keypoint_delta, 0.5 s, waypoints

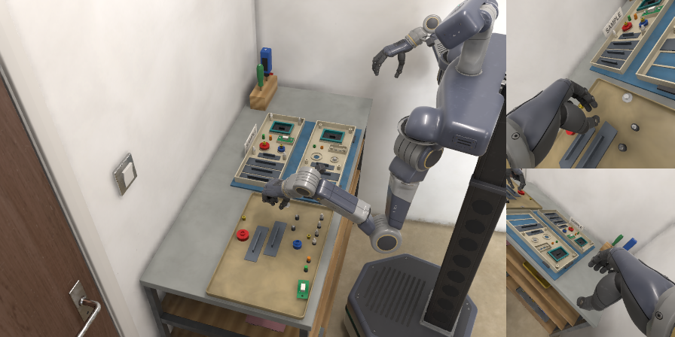R 474 997 1657, -21 97 -14, -98 -21 0, 66, tips 14 6 125, 21 87 126, 4 87 125, -12 88 122, -28 89 109. L 24 1139 1106, -6 100 7, 69 10 -71, 14, tips 15 -32 125, 23 -61 126, 7 -61 126, -10 -40 66, -22 -39 60. Base. Camera 1228, -3 66 75, 100 5 0

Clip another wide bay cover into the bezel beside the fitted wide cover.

R500500500504501500496499500t500500500i500500500m500500500r500501500l501501500 L437519417499500504492501477t500500500i500500500m500500500r500500500l500500500 B500500500
